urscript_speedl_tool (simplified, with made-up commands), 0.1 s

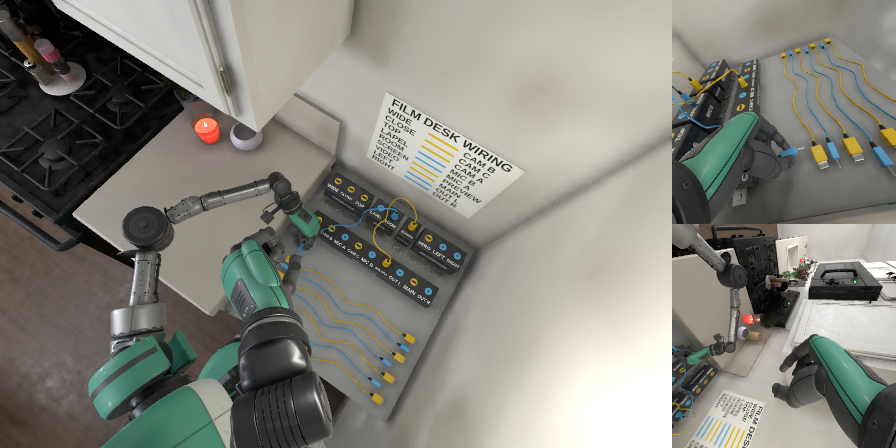R -35 445 123, 38 67 64, -85 -1 52, 10, tips 15 29 125, 15 65 125, 6 44 74, -10 40 66, -21 39 60. L -21 995 307, -15 94 -31, -92 -1 40, 0, tips 15 -36 125, 16 -58 126, 7 -45 63, -10 -42 56, -22 -42 51. Base. Camera 1028, 8 93 36, 100 -8 0

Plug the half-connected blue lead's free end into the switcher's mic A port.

right: speedl(in_tool([0.000, 0.000, 0.000, 0.00, 0.00, 0.00]), a=5)
right: rq_move(229)
right: set_thumb([0.000, 0.000, 0.000])
right: set_index([0.000, 0.000, 0.000])
right: set_middle([0.000, 0.000, 0.000])
right: set_ring([0.000, 0.000, 0.000])
right: set_little([0.000, 0.000, 0.000])
left: speedl(in_tool([0.018, -0.056, -0.006, 0.27, -0.01, -0.64]), a=5)
left: rq_move(254)
left: set_thumb([0.000, 0.000, 0.000])
left: set_index([0.000, 0.000, 0.000])
left: set_middle([0.000, 0.000, 0.000])
left: set_ring([0.000, 0.000, 0.000])
left: set_little([0.000, 0.000, 0.000])
set_base([0.000, 0.000, 0.00])
